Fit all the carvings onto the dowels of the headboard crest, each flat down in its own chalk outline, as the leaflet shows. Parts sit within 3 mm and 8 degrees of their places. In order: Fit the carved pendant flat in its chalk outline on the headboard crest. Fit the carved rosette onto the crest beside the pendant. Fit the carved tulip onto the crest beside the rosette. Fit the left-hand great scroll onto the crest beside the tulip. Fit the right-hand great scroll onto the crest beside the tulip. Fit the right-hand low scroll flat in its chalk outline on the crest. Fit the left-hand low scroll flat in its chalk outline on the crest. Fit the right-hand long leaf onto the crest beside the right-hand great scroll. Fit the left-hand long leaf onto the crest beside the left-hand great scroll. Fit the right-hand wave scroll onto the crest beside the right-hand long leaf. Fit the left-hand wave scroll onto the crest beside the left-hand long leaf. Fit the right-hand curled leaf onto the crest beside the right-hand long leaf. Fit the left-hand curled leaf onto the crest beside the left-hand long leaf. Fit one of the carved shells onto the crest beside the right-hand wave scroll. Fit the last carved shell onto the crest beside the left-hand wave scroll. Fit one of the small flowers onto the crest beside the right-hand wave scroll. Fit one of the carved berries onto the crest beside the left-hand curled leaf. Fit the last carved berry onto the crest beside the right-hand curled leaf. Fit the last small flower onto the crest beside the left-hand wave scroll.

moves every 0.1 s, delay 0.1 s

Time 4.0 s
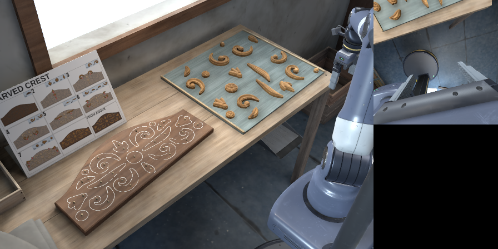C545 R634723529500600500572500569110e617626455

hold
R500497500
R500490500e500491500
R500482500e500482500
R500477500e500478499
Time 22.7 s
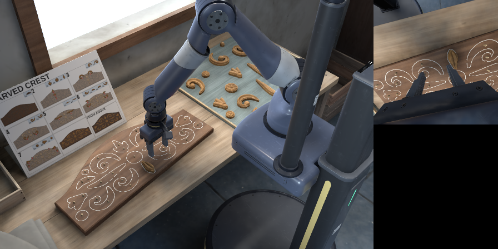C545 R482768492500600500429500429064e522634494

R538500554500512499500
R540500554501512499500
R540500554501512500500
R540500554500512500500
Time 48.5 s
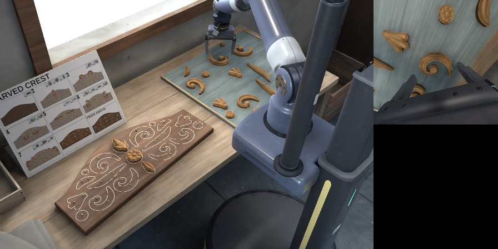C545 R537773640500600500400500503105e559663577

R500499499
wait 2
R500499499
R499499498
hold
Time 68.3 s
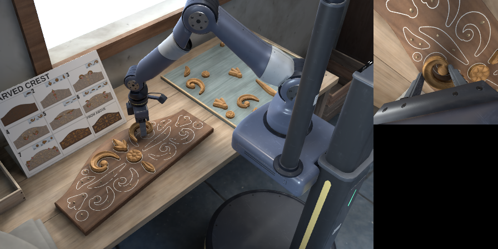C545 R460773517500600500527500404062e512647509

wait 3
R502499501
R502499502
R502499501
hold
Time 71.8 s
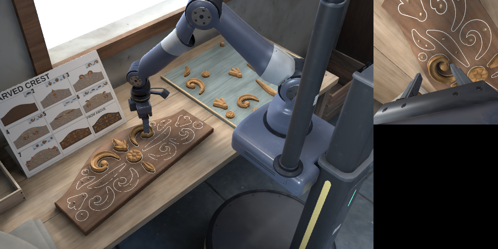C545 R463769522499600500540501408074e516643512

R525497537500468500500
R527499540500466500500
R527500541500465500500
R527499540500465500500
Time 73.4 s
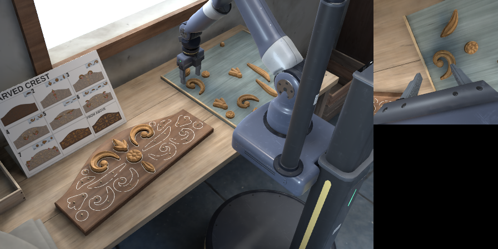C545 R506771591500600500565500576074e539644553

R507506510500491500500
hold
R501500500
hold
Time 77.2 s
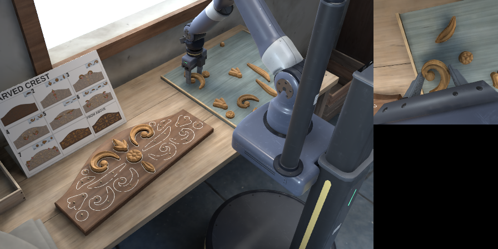C545 R508771593500600501563500577063e540643553

R489490455500521500500
R487496444500525500500
R486499440500527500500
R486500440500528500500
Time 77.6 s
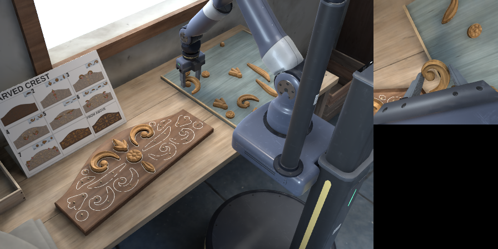C545 R503768572500600501585499553063e536636540

R486500441499528500500
R486499441499528501500
R486499440499528501500
R486500440500528500500
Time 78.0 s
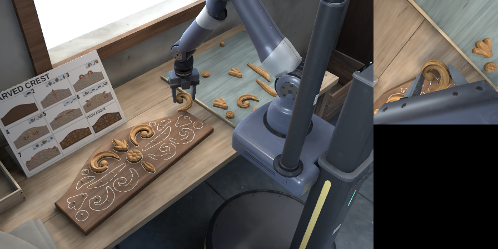C545 R497768546500600501599500514063e530633526

R486500441500528500500
R485500440499529501500
R486501441499528501500
R486504442499527500500
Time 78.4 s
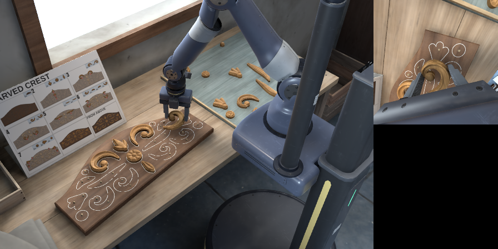C545 R491768519500600501596500472063e525632509

R487507448499525500500
R489509456499522500500
R493508471500515500500
R497506485500508500500
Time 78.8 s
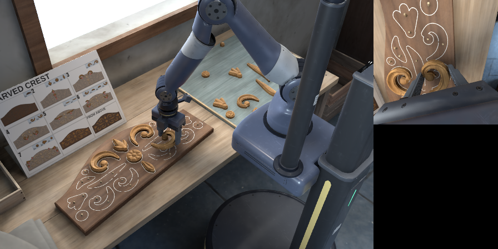C545 R486771500500600500582500443063e521635499

R499503494
hold
hold
hold
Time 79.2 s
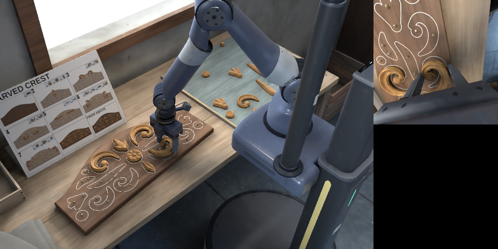C545 R485773496501600500578500437063e519636496

hold
hold
R501500502
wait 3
R501500500
R501503500500500501500
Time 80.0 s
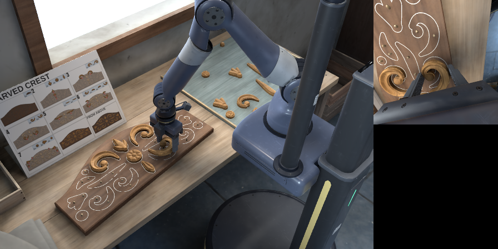C545 R485773496501600500578500437063e519636497

R501505501
R501505501
R501505500
R501504500
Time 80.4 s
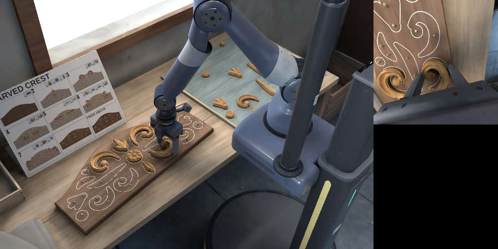C545 R485775496500600500578500437063e518638497

R501504500
R501505500
R501505500
R501504501
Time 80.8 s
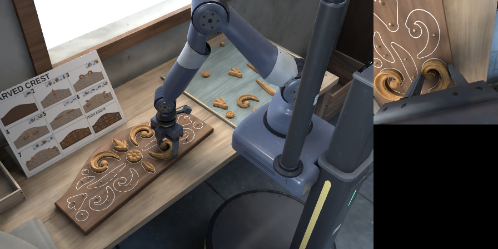C545 R485777496500600500578500437063e516640497

R501502501
hold
hold
R501500500500500500510
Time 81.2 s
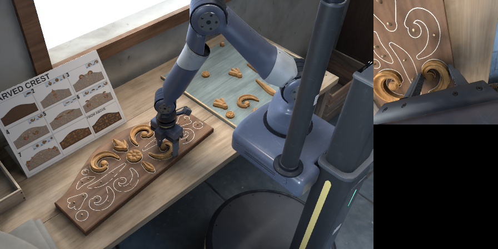C545 R485778496500600500578500437063e516640497

R501500500500500500505
hold
hold
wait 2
R501494500
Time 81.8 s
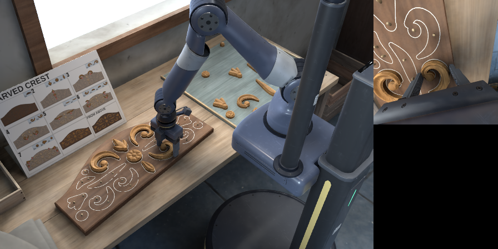C545 R485778496500600500578500437068e516640497

R501488500
R502482501
R504479503
R513480512500499500500
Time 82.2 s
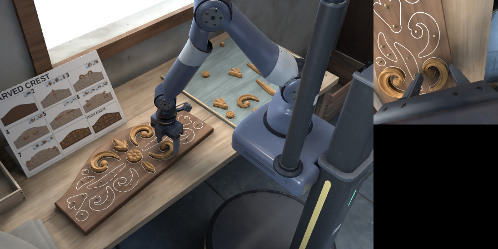C545 R486772497500600500578500437068e520635497

R524485522500498500500
R535492532499497500500
R542498538500497500500
R546500542500497500500
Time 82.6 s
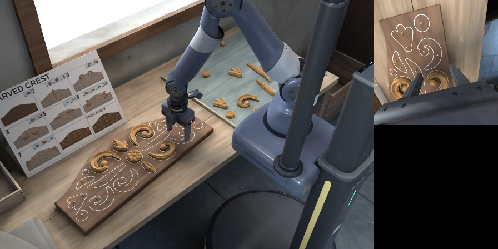C545 R499768510500600500580500440068e528629506

R547500541500496500500
R547500542500496500500
R546500541501496500500
R546500542501496500500
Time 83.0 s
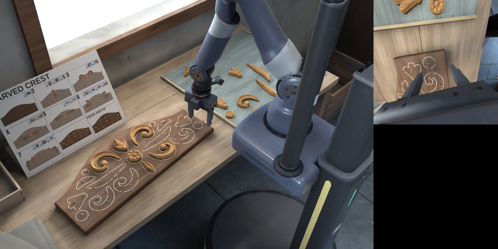C545 R519768528499600500584500445068e536626521

R546500542500496499500
R546500541500497499500
R547500542501497500500
R547500542501496500500
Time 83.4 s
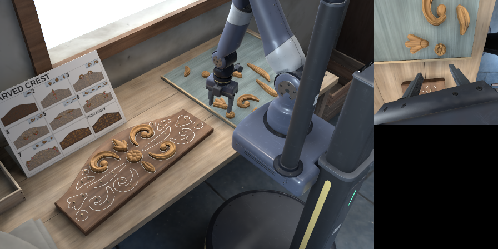C545 R539768546499600499586500449068e549625537

R546500542500496499500
R546500543500496499500
R547500543501496499500
R547500543501496500500
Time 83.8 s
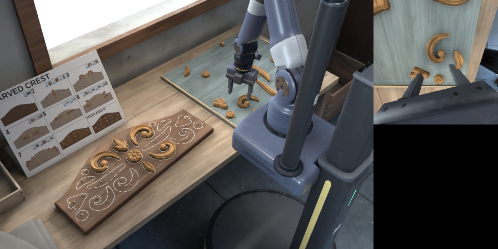C545 R558768565499600499589500455068e566626549

R546500542500497500500
R546500543501497499500
R547499543501496499500
R546499542500496499500
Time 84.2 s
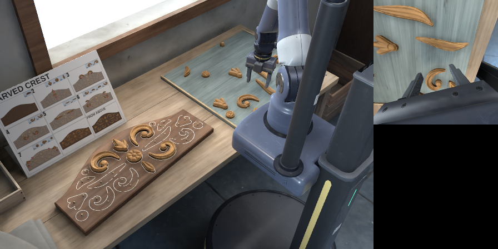C545 R578768583499600500592501460068e581629556

R546499543500496499500
R546500543501496499500
R546500542501497499500
R546502542500497500500
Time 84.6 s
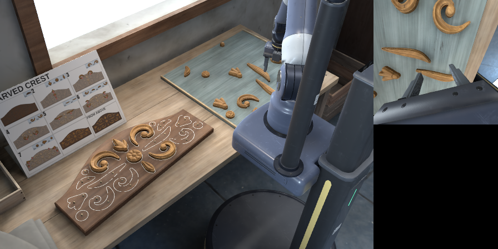C545 R598768602500600500594500465068e594634562

R544504540500496500500
R540507536501497499500
R535509531501497499500
R522509520
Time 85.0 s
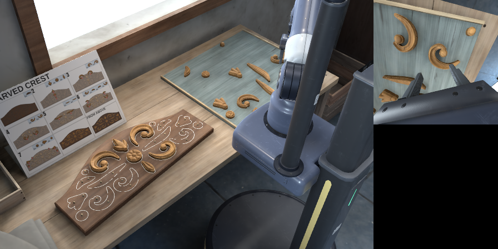C545 R615771618500600500595500470068e604644569

R511506510
R504502504
hold
hold
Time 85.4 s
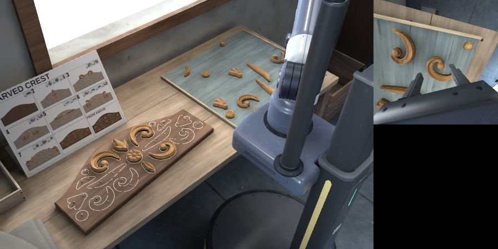C545 R618773621500600500595500470068e606647571

hold
hold
R499500499
R498500498
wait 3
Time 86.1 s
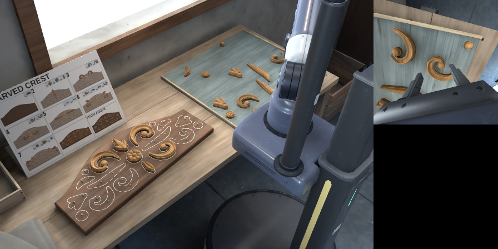C545 R618773621500600500595500470068e605647570

R499509499500499500500
R499518499501499500500
R499520499
R500517499
R500511500
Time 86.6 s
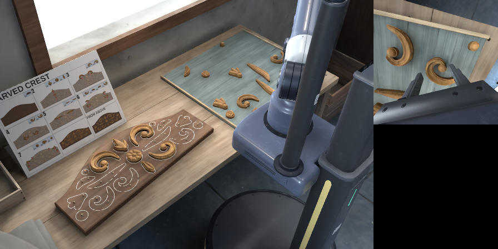C545 R617780621500600501596500471068e606652574

R500506500
R500502499
hold
hold
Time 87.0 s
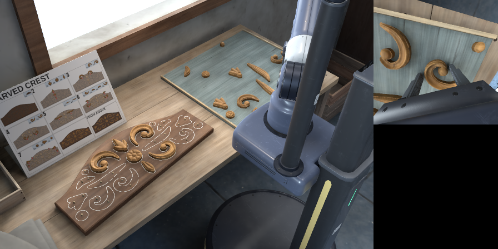C545 R617783621500600501596500471068e606653574

R500499500500500500460
R500499500500500500460
R500500499500500500460
R500500499500500500490
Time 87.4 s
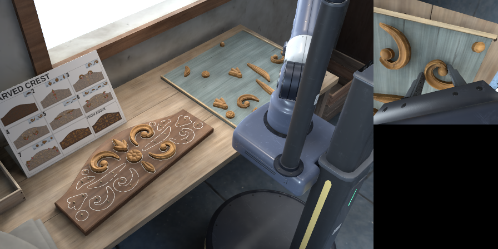C545 R617783621500600501596500471058e606653574

R500500499500500500490
R499500499500500500490
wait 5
R500493499
R500484499
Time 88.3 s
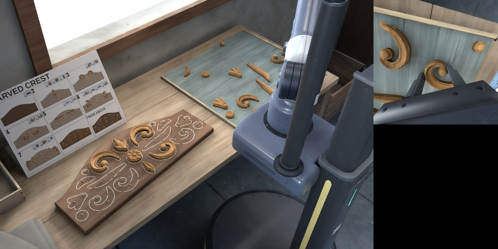C545 R617782621500600501596500471057e606653574

R500474499
R497469496
R487473487500499500500
R475480477500498500500
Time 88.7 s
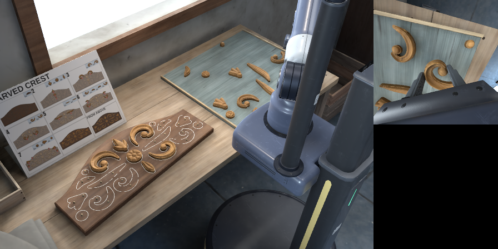C545 R615770618500600501596500471057e604643568

R464490466500497500500
R456496458500495500500
R453500455499493500500
R453500455499492500500
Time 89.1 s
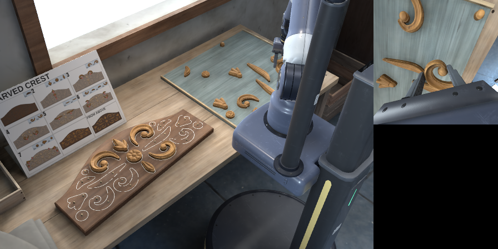C545 R598768602500600501598500478057e594634562

R453500455500491501500
R453500455500490501500
R453500456499489500500
R452500455499488500500
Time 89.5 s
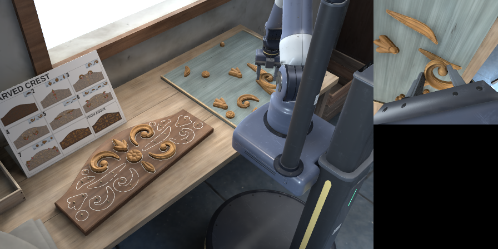C545 R577768581501600501600499493057e580628555

R454500456500487501500
R454500455500486501500
R452500454499485501500
R453500456499485501500
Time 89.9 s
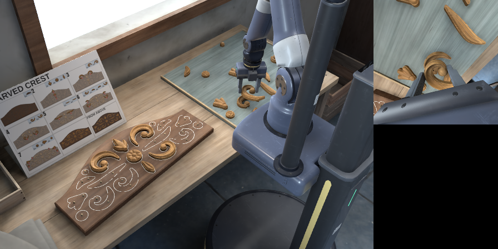C545 R557768561500600501599500514057e563626547

R453500456500484500500
R453500456500483500500
R452500455499482501500
R453499456499482501500
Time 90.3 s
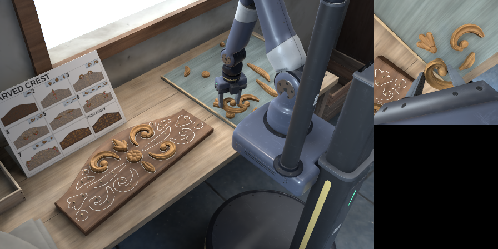C545 R537768542500600501592499539057e546625534

R452499456499481501500
R452500456499481501500
R452500455499480500500
R452499455499479500500
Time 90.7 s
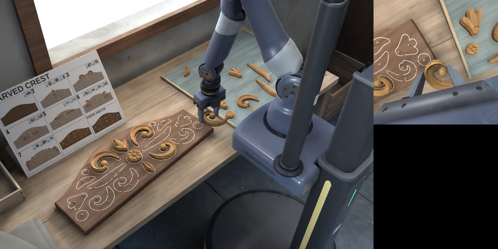C545 R517768522500600501577499564057e534626516

R452499456499479501500
R452499456499478501500
R451500455499477500500
R451500455500476500500
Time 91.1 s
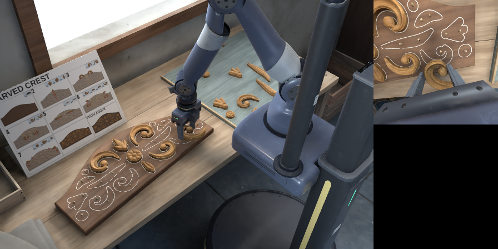C545 R499768504500600500556500583057e528628504

R452499456500476501500
R453498456499475501500
R453499456499475500500
R452500456499475500500
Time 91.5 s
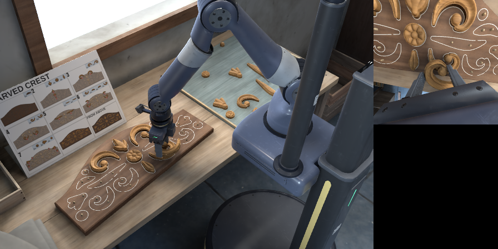C545 R476768482500600500517500599057e520636488

R453501455499474500500
R456503457499474501500
R459507461500476501500
R464509467500479501500
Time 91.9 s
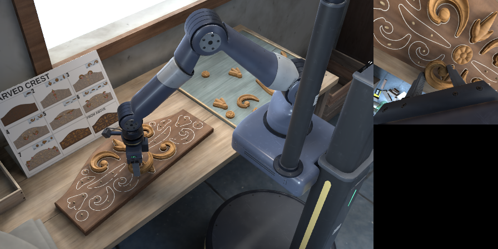C545 R457770463500600500479500598057e512648478

R477508478500486500500
R489506490499493500500
R497503497
R500500500500500501500
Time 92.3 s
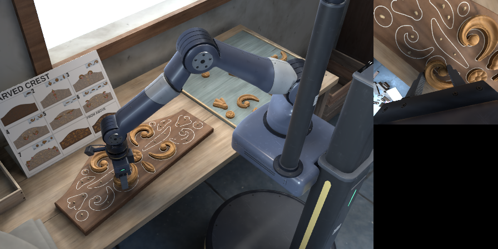C545 R450773456501600500465501594057e509656475

hold
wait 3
R501499501
R502499502
hold
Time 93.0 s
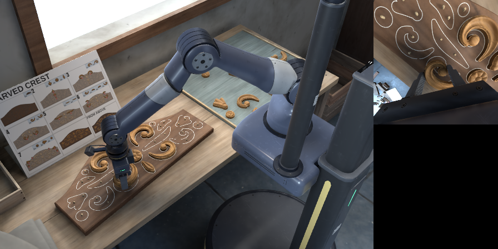C545 R450773457500600500466500594057e509655475

hold
hold
R500500500
R500502500
R500504500
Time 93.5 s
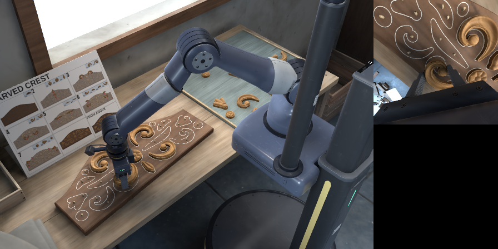C545 R450773457500600500466500594057e509656475

R500505501
R500505501499500501500
R501505500
R501505500
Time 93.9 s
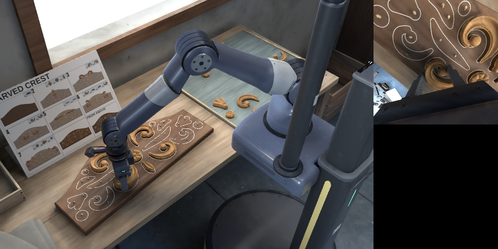C545 R450775457499600499466500594057e508657475

R501504500
R500504500
R501504500
R501503501
